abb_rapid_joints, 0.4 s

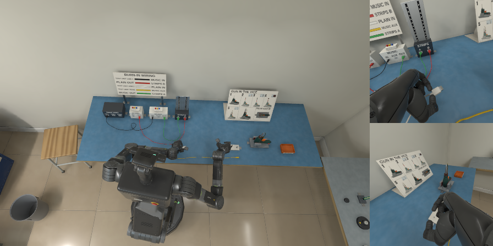R joints -3 39 12 118 16 -70 86, 463 -439 171, 58 28 -76, 43 -90 -1, 14, tips 18 27 107, 17 67 108, 7 44 74, -10 41 66, -21 39 59. L joints 44 2 -82 96 2 -87 114, 401 -142 73, 15 -40 -91, -94 -34 0, 3, tips 18 -33 107, 18 -58 108, 7 -44 64, -10 -42 57, -22 -41 52. Torso joints 368. Base. Camera -285 -205 1710, 49 5 -87, 19 -98 5
T_ROB_R: MoveAbsJ [-3.2,39.0,12.2,117.5,16.5,-70.1,86.3], vmax, fine, tool0;
T_ROB_R: g_MoveTo 13.7;
T_ROB_R: Set_thumb [17.7,26.9,106.8];
T_ROB_R: Set_index [17.2,67.3,108.0];
T_ROB_R: Set_middle [6.6,43.8,74.4];
T_ROB_R: Set_ring [-9.9,40.5,65.9];
T_ROB_R: Set_little [-21.1,39.3,59.2];
T_ROB_L: MoveAbsJ [44.3,2.1,-82.5,96.1,1.8,-87.5,113.6], vmax, fine, tool0;
T_ROB_L: g_MoveTo 3.4;
T_ROB_L: Set_thumb [18.0,-32.8,106.6];
T_ROB_L: Set_index [18.2,-58.3,108.3];
T_ROB_L: Set_middle [6.7,-44.0,64.3];
T_ROB_L: Set_ring [-10.0,-41.7,57.5];
T_ROB_L: Set_little [-21.8,-41.4,52.1];
Set_torso [367.8];
Set_base [0.0,0.0,0.0];

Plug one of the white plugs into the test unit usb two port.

T_ROB_R: MoveAbsJ [-3.3,39.0,12.3,117.4,16.5,-70.0,86.3], vmax, fine, tool0;
T_ROB_R: g_MoveTo 13.9;
T_ROB_R: Set_thumb [17.7,26.9,106.7];
T_ROB_R: Set_index [17.2,67.2,108.0];
T_ROB_R: Set_middle [6.6,43.9,73.7];
T_ROB_R: Set_ring [-9.9,40.5,66.0];
T_ROB_R: Set_little [-20.8,39.4,59.3];
T_ROB_L: MoveAbsJ [42.5,14.5,-77.7,110.2,0.6,-97.2,118.8], vmax, fine, tool0;
T_ROB_L: g_MoveTo 0.0;
T_ROB_L: Set_thumb [18.4,-42.2,101.3];
T_ROB_L: Set_index [20.2,-48.1,102.3];
T_ROB_L: Set_middle [6.7,-44.9,63.1];
T_ROB_L: Set_ring [-9.9,-42.1,56.8];
T_ROB_L: Set_little [-21.5,-41.5,51.6];
